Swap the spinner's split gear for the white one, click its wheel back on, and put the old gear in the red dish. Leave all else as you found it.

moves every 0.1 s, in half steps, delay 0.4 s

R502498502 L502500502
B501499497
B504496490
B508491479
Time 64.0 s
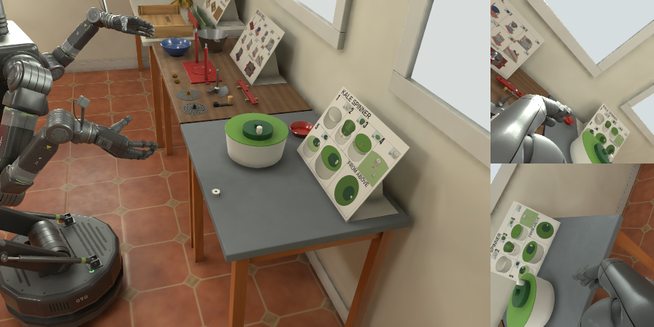C535 R433658520555519581570542443096t515488623i521606624m504606625r487607622l472604602e334696495 L399636686555506416417494445096t515512623i521394624m504394625r487393622l472396602e297685691

R504502501 B513486468
B517482457
B520478449
B523474440
L500498498 B526470432
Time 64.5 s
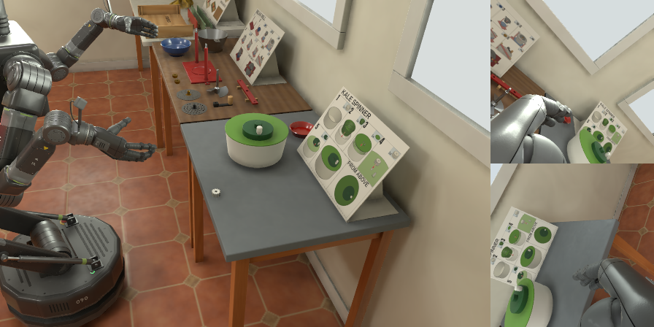C535 R433658513560519578567542439096t515488623i521606624m504606625r487607622l472604602e334696493 L408636681550505414414494450096t515512623i521394624m504394625r487393622l472396602e307685691

B528467426
B530465421
B531464417
B531463415
B531463415
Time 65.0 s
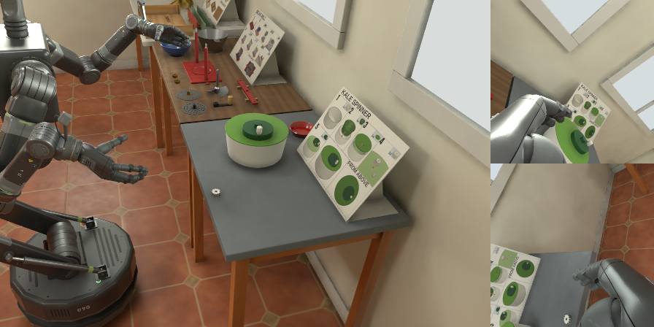C535 R433658484575519563552542426096t515488623i521606624m504606625r487607622l472604602e332696486 L445636653530505405405494470096t515512623i521394624m504394625r487393622l472396602e349685685

B531463417
B530464420
B529466423
B527469428
B525471433
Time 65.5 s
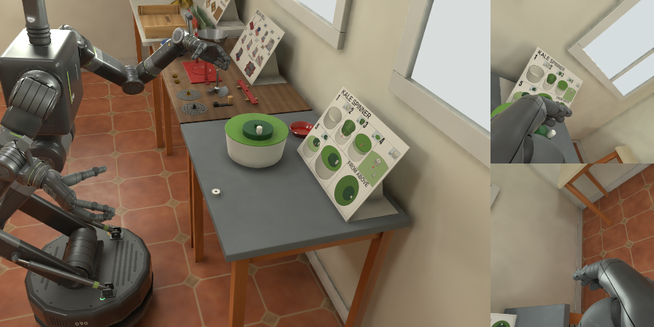C535 R422658445590519538528542414096t515488623i521606624m504606625r487607622l472604602e326696477 L484636603500505400400494499096t515512623i521394624m504394625r487393622l472396602e401685662

B522475442
B519480452
B515484461
B511488472
B507492483
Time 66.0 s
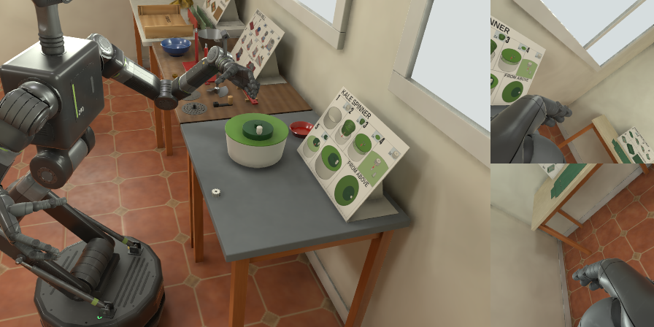C535 R405659416597519515505542410096t515488623i521606624m504606625r487607622l472604602e319696471 L503636554476506403403494524096t515512623i521394624m504394625r487393622l472396602e437685632

hold
hold
hold
hold
hold
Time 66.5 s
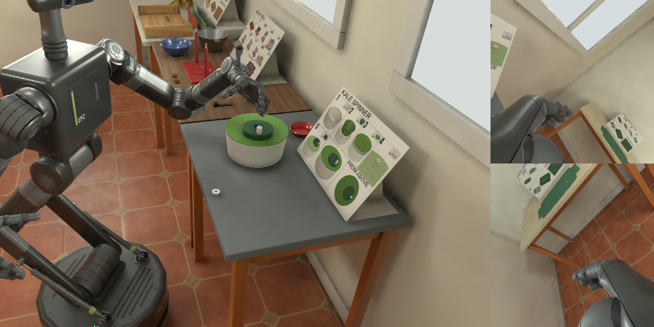C535 R396659406598519506497542409096t515488623i521606624m504606625r487607622l472604602e316696470 L507636535467506406406494533096t515512623i521394624m504394625r487393622l472396602e449685619

hold
B500501500
B502510500
B504525500
B507541500
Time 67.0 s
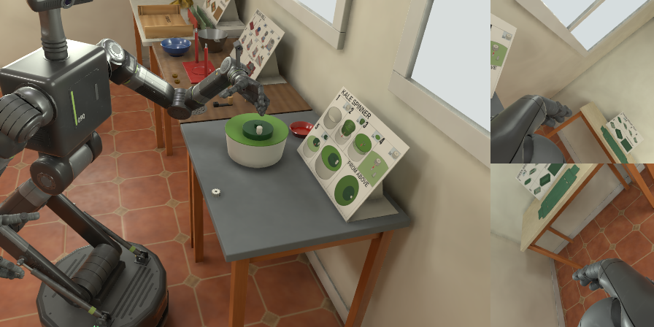C535 R396658407598519506497542409096t515488623i521606624m504606625r487607622l472604602e316696470 L507636536467506406406494533096t515512623i521394624m504394625r487393622l472396602e449685619

B509550500
B510555500
B510552500
B508542500
B505528500
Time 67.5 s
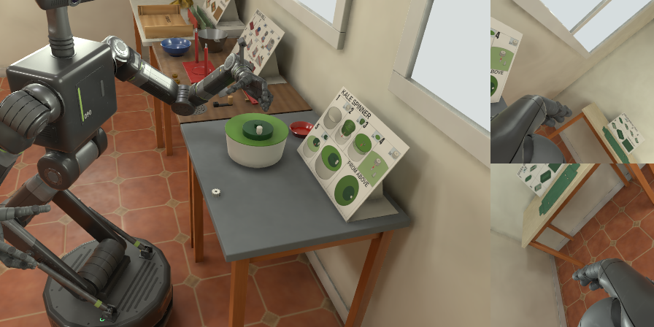C535 R402658420598519506498542409096t515488623i521606624m504606625r487607622l472604602e322696483 L513636549467505406406494532096t515512623i521394624m504394625r487393622l472396602e454685633

hold
hold
hold
hold
hold
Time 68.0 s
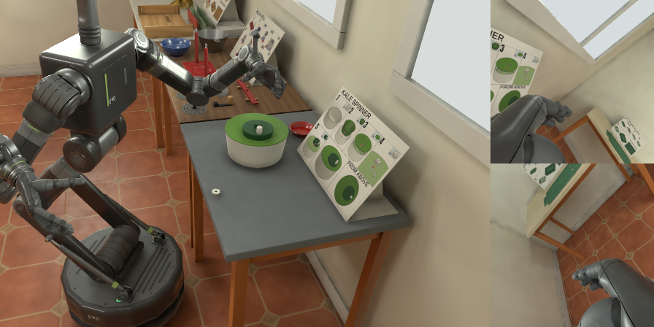C535 R411658438598519506497542409096t515488623i521606624m504606625r487607622l472604602e330696500 L522636567467505406406494533096t515512623i521394624m504394625r487393622l472396602e463685649

hold
hold
hold
hold
hold
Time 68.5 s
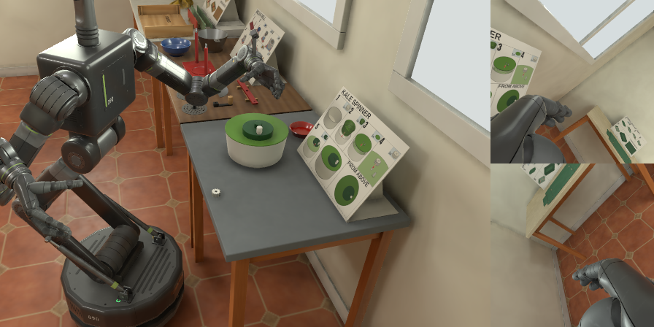C535 R410658437598519506497542409096t515488623i521606624m504606625r487607622l472604602e330696500 L521636566467505406406494533096t515512623i521394624m504394625r487393622l472396602e462685649

Rr500498500
Ri501500500m501500500r500475500l501490505
Ri502500500m502500500r501445484l504460505
Ri502500500r502441459l507438483
Rr502462446l506448456
Rr501488462l503476456
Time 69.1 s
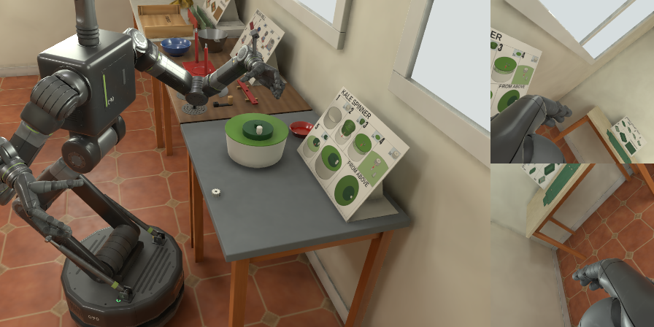C535 R410658437598519506497542409096t515488623i521606624m504606625r487605622l472604602e330696500 L521636566467506406406494533096t515512623i521394624m504394625r487393622l472396602e463685649

Rl500498474
Rl500501494
Rr501500499l501500498
Rl501500498 Lr500502501
Li501500500m501500500r500525500l501510505
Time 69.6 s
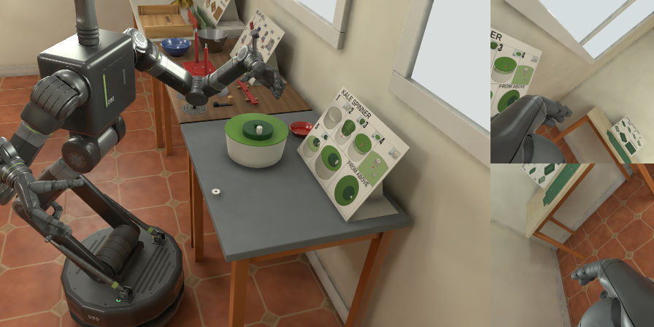C535 R410658437598519506497542409096t515488623i523606624m506606625r489540568l479538565e330696500 L521636566467506406406494533096t515512623i521394624m504394625r487393622l472396602e463685649

Li502500500m502500500r501555484l504540505
Li502500500r502559458l507562483
Lr502538446l506552456
Lr501512463l503524456
Lr501501485l500502474
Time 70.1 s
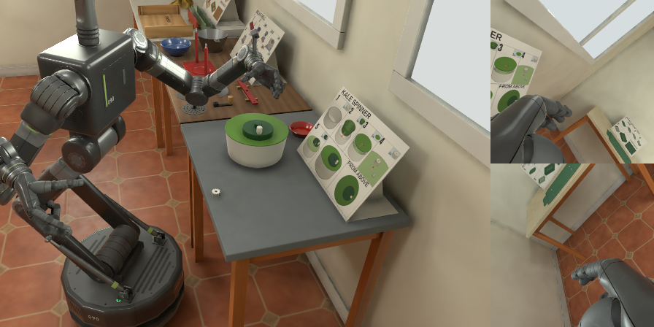C535 R410658437598519506497542409096t515488623i523606624m506606625r490540566l479539560e330696500 L521636566467506406406494533096t515512623i522395624m505394625r488422620l473411609e463685649

Lr501500496l500499494
R513498498498498502500t500503501i500494501m500497500 L501498504502500498500t500497501i500506501m500503500l500499497
R550496494487488502500t500509501i500488501m500491500 L497492514509502494500t500491501i500512501m500509500
R592494488477480503500t500512501i501486501m500488500 L493484525517504489500t500489501i501514501m500512500
R620494494473476505500t500511500i501488500m500488500 L490482529521506486500t500489500i501511500m500512500
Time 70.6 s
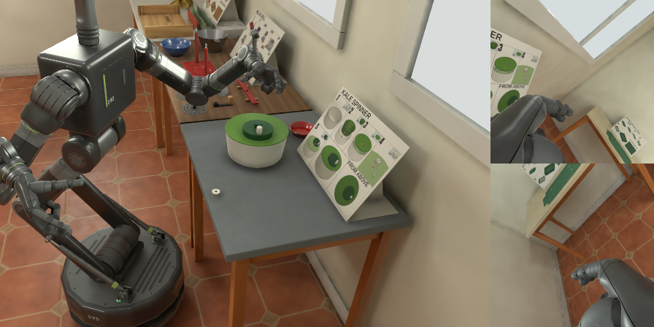C535 R410658437598519506497542409096t515488623i523606624m506606625r490540566l479539560e330696500 L521636566467506406406494533096t515512623i523394624m506394625r490460567l478461562e463685649

R626494501474478505500t500511500i500489500m500488500 L490484531523506486500t500490500i500504500m500510500
R626494513476480505500t500513500i500489500m500488500 L490486531523506486500t500495500i500503500m500505500
R622492523479482504500t500514500i500490500m501488500 L490486531524506484500t500497500m500501500l501500499
R620492532481484504500t500505500i500495500m501495500 L488486528524508484500t500492500i500505500m500503500r500500498l501500498
R616490540481486502500t500503500i500497500m500495500 L488490528523508486500t500499500i500499500m501500500r499500500l500500499
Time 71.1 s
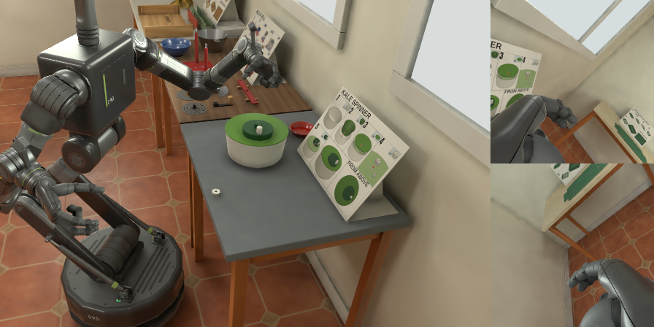C535 R430658436596523517510528404071t515502624i524587626m506591625r490540566l479539560e337696486 L519634571465520408406498535073t515498624i524411626m506409625r490460566l478461560e465679654

R615490548481486502500t500499500m500499500 L488490528523506486500t500493500i500503500m500504500r500500499
R611488557483486503500t500509499i499495499m500495499r500500498l500501499 L488494528524506484500t500502500i500499500m500501500r500500501l500500501
R605486566485486503500t500502500i500500499m500498500r499500500 L489494526524506484500
R600486571485486503500t500507500i500497500m500496500r499500500 L489496524523506486500m500499500
R595486576485486503500t500498500i500503500m500500501r500500501 L489498524523506486500t500502500
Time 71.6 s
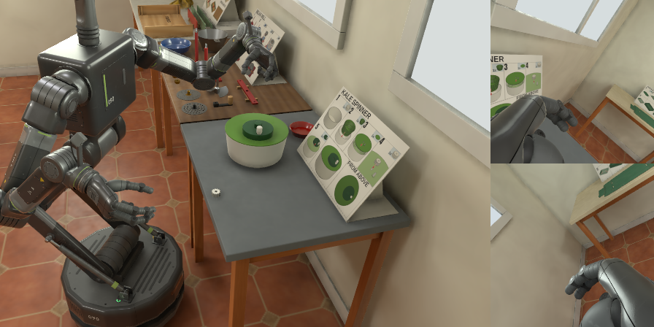C535 R458656444592529526523512403050t515513624i524577626m506579625r490540566l479539560e353694470 L516632578465542416408502540064t515492624i524413626m506412625r490460566l479461559e468671661

R592486580484486501500m500501500l500499501 L487500524523506486500
R584484588484486501500i500502500 L489502524524506484500
R579484594485486503500e602492498 L489502522523506486500
R574482599485486503500e605490507 L489504522523506486500
R569482602483486503500e603492517 L488506520523508486500
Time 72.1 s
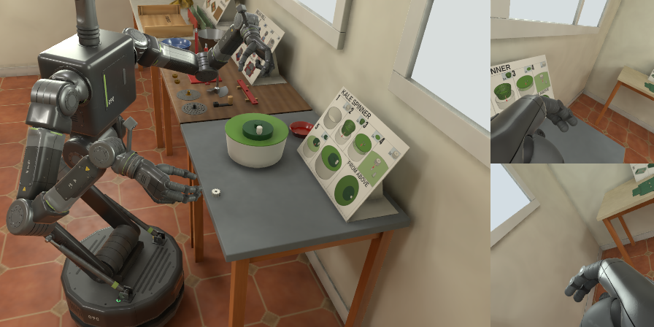C535 R482654461588535532534501406044t515517624i523577625m506577626r490540566l479539559e375691460 L513632585467561428411505545065t515493624i524413626m506413625r490460566l479461560e469663665

R562484606481484502500e600494529 L486508520524508484500
R553484609481482502500e595492534 L488510520524506484500
R549484610481482502500e589490536 L488512518524506484500
R545484611481482502500e586486540 L486514518523506486500
R540484612479480504500e581482541 L487514516521506486500
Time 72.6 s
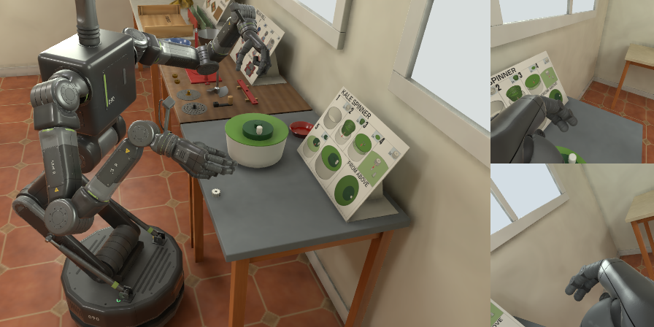C535 R500651485583542537545489411046t515516624i523577625m506578625r490540566l479539560e399690463 L511635590472577443414506551066t515494624i524413626m506413625r490460566l479461560e469658669

R535488617476478505500e579478543 L487518516524506484500
R531490617474476505500e573474543 L487518514524506484500
R527490618473474505500e567472542 L487520514524506484500
R522494613471474504500e561470539 L487522514521506486500
R517496608469472504500e558468538 L489524514523506486500
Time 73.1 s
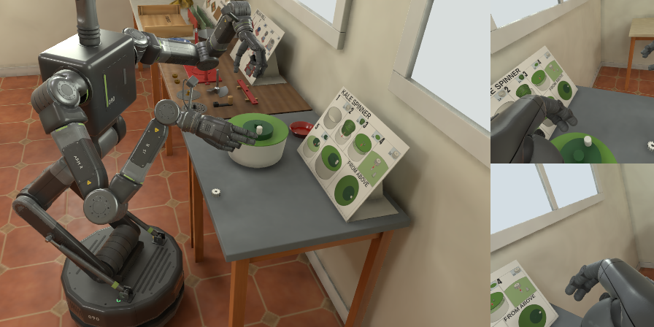C535 R511648512575552541559476423046t515516624i523577625m506578625r490540566l479539560e420686473 L509639595480590460417506556066t515494624i524413626m506413625r490460566l479461560e468655672

R514500601469472504500e550468535 L487526512523506486500
R513500595471470504500e547464532 L490528510524506484500
R509502586471472504500e541464529 L488530508524506484500
R508504581470472506500e539464528 L488532510524506484500
R508508573468472506500e534464525 L488532510523506486500
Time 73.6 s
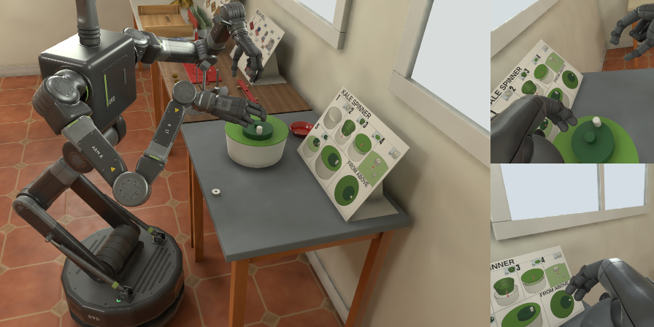C535 R517648540563565542575462445046t515516624i523577625m506578625r490540566l479539560e435679482 L507646600490597479421505561066t515494624i524413626m506413625r490460566l479461560e467654674

R506510569468472506500e532464523 L490536508523506486500
R505510564469472504500e528466522 L489538506524506484500
R505512558471472504500e526466522 L489540506524506484500
R503512554471472504500 L488540508523506486500
R502514549470472506500 L491544506523506486500
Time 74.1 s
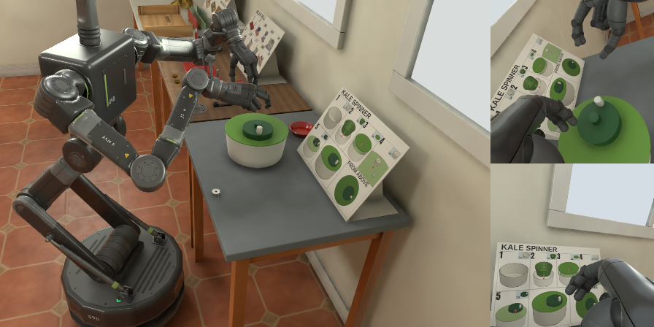C535 R519651559551578536586456475046t515516624i523577625m506578625r490540566l479539560e444670489 L506654603501600499425502566066t515494624i524413626m506413625r490460566l479461560e464654677

R501514547470472506500 L491544506524506484500
R501516543470472506500 L491548504524506484500
R502518539469472504500 L491548504523506486500
R503516535469472504500 L491546502521506488500e491516502
R501516533471472504500 L494528501512504490500e492514500
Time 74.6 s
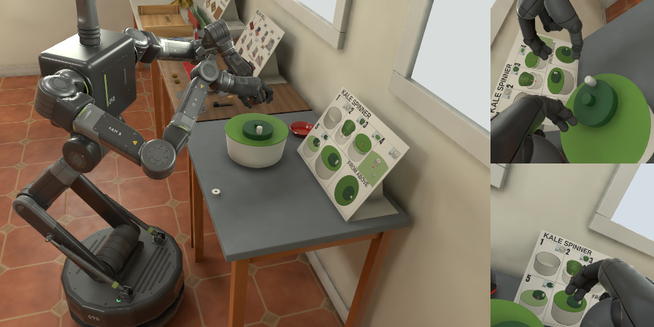C535 R520655572539588525590458507046t515516624i523577625m506578625r490540566l479539560e450661494 L504665606514597517428498569066t515494624i524413626m506413625r490460566l479461560e462655679

R502516529470472506500 L496510499505502495500
R503518525470472506500
R503518523469472504500e514460521
R502518521471472504500e515446515
R503516517469472504500e514430511
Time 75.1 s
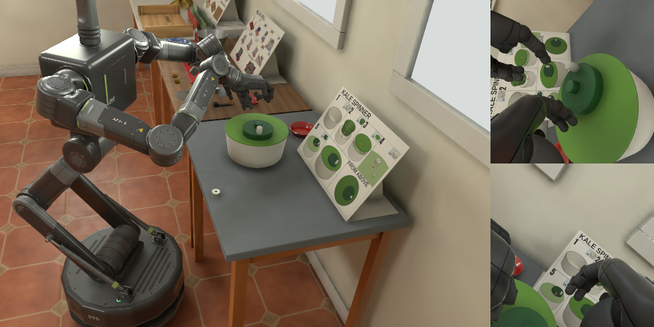C535 R521660580531595510587468538046t515516624i523577625m506578625r490540566l479539560e454654500 L504673607524593529430495572066t515494624i524413626m506413625r490460566l479461560e460658680

R505514513470472506500e513422515
R506514511470472506500e510426522
R504516509470472506500e507428526
R505512505473474505500e504436529
R502506502481484502500e500460518
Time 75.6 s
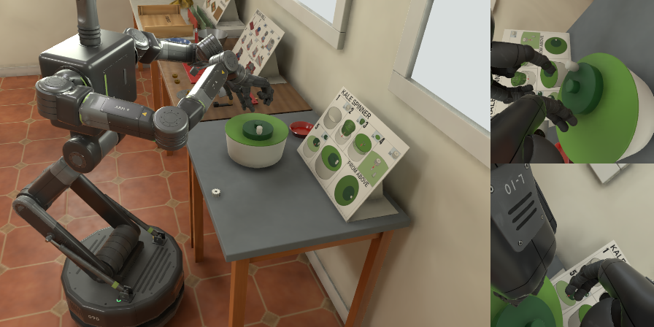C535 R522665584527596493577483562046t515516624i524577625m506578625r490540566l479539560e457644503 L504673607523593530430495572066t515494624i524413626m506413625r490460566l479461560e460659680

hold
hold
hold
R498498498
hold
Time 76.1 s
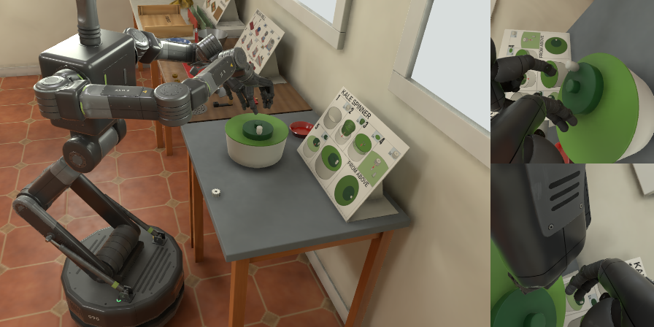C535 R524668586526594478564501577046t515516624i524577625m506578625r490540566l479539560e459628509 L504673607523593530430495572066t515494624i524413626m506413625r490460566l479461560e460659680

hold
L496496499
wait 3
R495520493500502500500 L501522496500508500500
R495540487500506500500 L505546495500516500500
R495548487 L505562497500514500500
R498534491 L502556498
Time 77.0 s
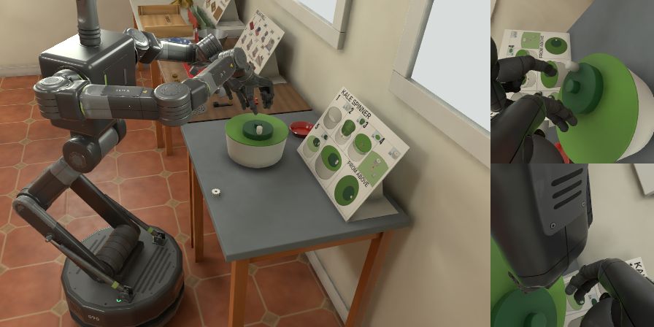C535 R524668586526594478564500577046t515516624i524577625m506578625r490540566l479539560e459628509 L503673607523593529430495572066t515494624i524413626m506413625r490460566l479461560e460658680

R497526495 L498548498
R499522496t500503500i500498500m500497500 L498536498
R498520498t500505500i500496500m500495500 L498528498
R498520498i500496500m500495500 L498528500
R498516500t500504500i500496500m500495500 L498532502i501497500
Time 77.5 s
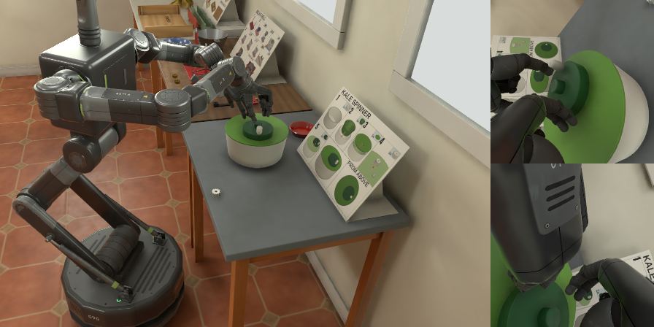C535 R524676584525594477566501575046t515516624i524577625m506578625r490540566l479539560e459633507 L505684607525593528436495577066t515494624i524413626m506413625r490460566l479461560e455661683

R502512500t500503500i500496500m500495500 L499532504
Rt500503500i500496500m500495500 Li503495501
Rt500503500i500496500m500495500
Rt500499500i500496500m500495500 Li504494501
Ri500496500m500495500
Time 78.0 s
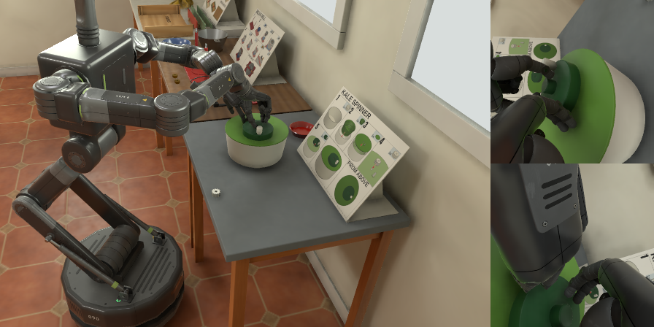C535 R523681584526594477566500575035t515521624i523572625m506571625r490540566l479539560e459636507 L504688606529593525436499577064t515494624i521416625m506413625r490460566l479461560e452662684

Ri500496500m500495500 Li505493501
Ri500496500m500495500
Ri500496500m500495500 Li506492501
Ri500496500m500495500 Li506492501
Ri500496500m500499500 L502530502i507492501
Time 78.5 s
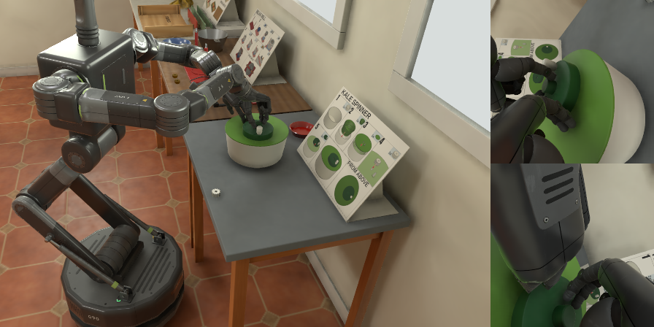C535 R523681584526594477566500575029t515521624i523566625m506563625r490540566l479539560e459636507 L504688606529593524436500577065t515494624i521415625m506413625r490460566l479461560e452662685

Ri500496500 Li507491500
Ri500496500 Li508491500
Rt500503500i500499500m500498499 Li508490500
Rt501514498i499495498m499493497r500500498l500501498
Rt502526493i498490495m499488494r500500497l501500497 L500532500510500510500
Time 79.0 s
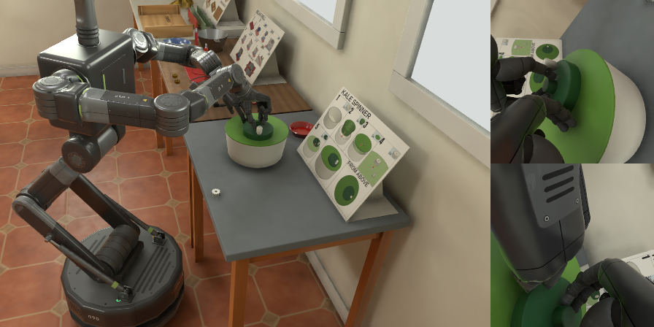C535 R523681584526594477566500575024t515520624i524559625m507559626r490540566l479539560e459636507 L505687606530592524436501577065t515494624i522415626m506413625r490460566l479461560e452662685

Rt503532489i497486493m499484492l501501497 Li508489500
Rt502523494i498489496m499488495r500500497l501501497
Rt502521495i498490497m499489495r500500497 Li508488499
Rr500500497l500500498
R507500495t502521494r500500497l500500498 Li508487499
hold
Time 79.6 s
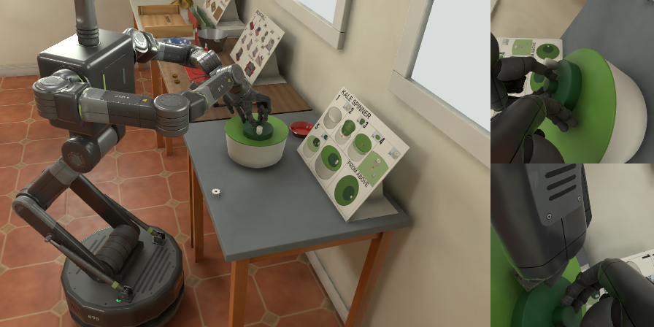C535 R523681584525594477566500575020t515524624i523559625m506558625r490540563l479540557e459636507 L505687606530592524436501577065t515494624i523415626m506413625r490460566l479461560e452662685

Rr500501497l500501498 L498532500i508487499
Rt502524493i498488495m500488494l500501498 Li509486499
Rt502527491i498487494m500487493l500501498
Rt501521494i499490496m500490495r499501498l500501498
hold
R502494498i498491497r499501499 Li508491499
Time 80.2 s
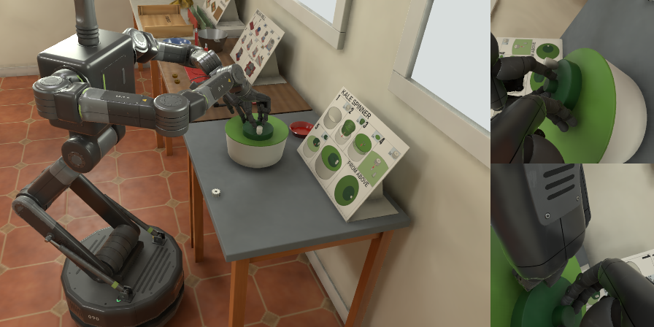C535 R523681584525594477566501575020t515523624i523558625m506558625r490541558l479541553e459636507 L505687606530592524436501577066t515494624i524412625m506413625r490460566l479461560e452662685

R502488498t501522494r500502499
R502480498m499489495e500482500 Li508492499
R502474498t502524493i498489496m499488494r500501500
R502484498t502522494i498490496m499489495 Li508493500
Rt502524493i498489496m499488494
R505500497t502527491i498488495m499487493 Li507495500
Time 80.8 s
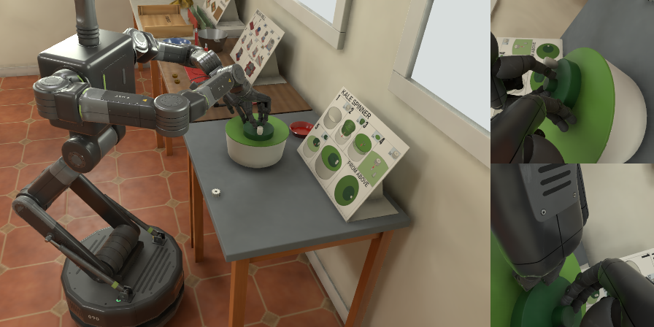C535 R523680584526594477566500575020t515523624i524558625m507558625r490543556l478542551e459635507 L505687606530592524436501577067t515494624i524410625m506413625r490460566l479461560e452662685

Rt503530490i498487495m499485493
Li507495500
Li507495500
Rt503530490m497484492 Li507496500
hold
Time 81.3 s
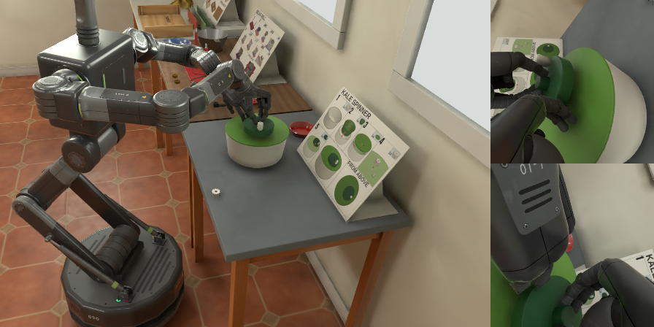C535 R523677584526594477566500575020t515523624i524558625m507558625r490543556l478542551e459633507 L505687606530592524436501577067t515494624i524410625m506413625r490460566l479461560e452662685

R503502496 Li507496501
Li507497501
hold
Li507497500
hold
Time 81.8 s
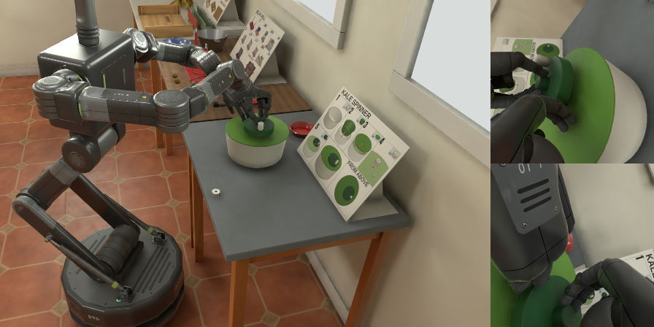C535 R523677584526594477566500575019t515524624i525558625m506558626r490543556l478542551e459633507 L505687606530592524436501577067t515494624i524411625m506413625r490460566l479461560e452662685

R502496498t503527491m499486492
R502480498t503525492i497489495m499487493 Li507498500
R506464491t502523493i497490496m499488494
R519452467500498500500t502522494m499489495
R531450437500496500500i498490497 L498524502
R543450411502492500500t502521494i498491497 L498504500i506499501
R543466399502492500500m500490495 L498480500t500496500i502504501m500504500
